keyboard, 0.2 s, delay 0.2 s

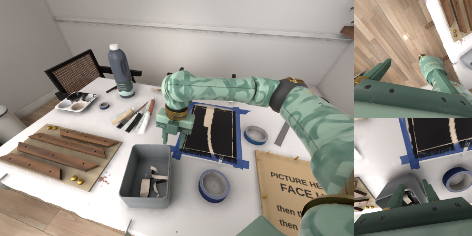R -12 410 305, -9 99 -12, 97 6 -25, 47. L -510 179 -49, 0 100 0, 88 0 48, 110. Base. Head -29 44. Camera 1270, 0 69 72, 100 0 0

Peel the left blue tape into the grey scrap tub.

R> d5 f22 w3 i3 l3
